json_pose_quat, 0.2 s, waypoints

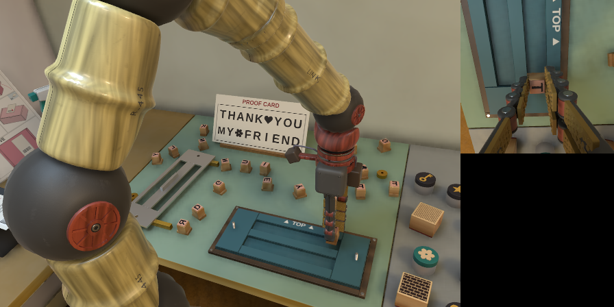R 339 -283 63, -1 0 -100, 94 -33 -1, 21. Base. Camera -248 -199 675, 81 14 -57, 10 -99 -11
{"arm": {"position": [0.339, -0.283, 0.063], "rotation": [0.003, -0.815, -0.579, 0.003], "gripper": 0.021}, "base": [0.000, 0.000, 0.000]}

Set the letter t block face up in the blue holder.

{"arm": {"position": [0.339, -0.283, 0.062], "rotation": [0.001, -0.814, -0.581, 0.005], "gripper": 0.019}}
